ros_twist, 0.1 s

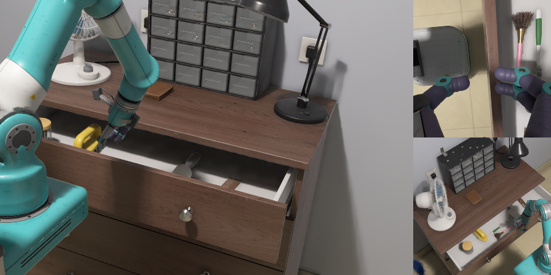R 362 -31 877, 2 39 -92, 100 -4 1, 26, tips 0 -20 108, 10 19 109, -10 20 109. Camera -600 -616 1463, 85 29 -44, 36 -93 8

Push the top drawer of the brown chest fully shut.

twist: {linear: {x: -0.160, y: -0.048, z: -0.125}, angular: {x: -0.23, y: 0.00, z: 0.06}}
gripper: {position: 0.026}
thumb: {thumb_x: 0.000, thumb_y: 0.000, thumb_z: 0.000}
index: {index_x: 0.000, index_y: 0.000, index_z: 0.000}
middle: {middle_x: 0.000, middle_y: 0.000, middle_z: 0.000}
